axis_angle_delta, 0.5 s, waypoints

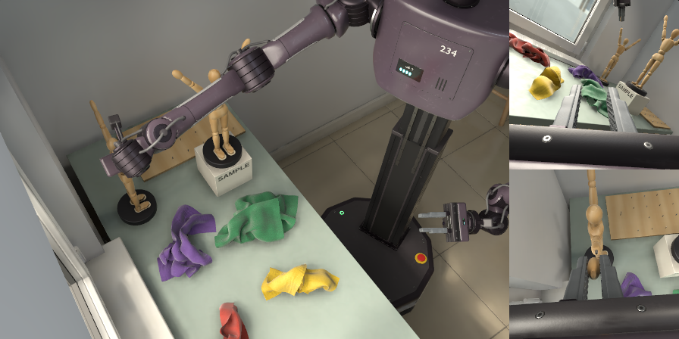R 632 -532 1177, -26 -62 -74, -92 39 0, 13. L 193 150 911, 64 -76 12, -72 -54 43, 30. Base. Camera 1054 201 2207, -46 -35 -82, -59 81 -2

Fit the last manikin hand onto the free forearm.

right position: -0.7 -1.1 -1.0; rotation: 0.14 -0.99 0.00 1.3; gripper: 0.7
left position: 0.0 0.0 0.0; rotation: -0.84 -0.52 -0.15 0.1
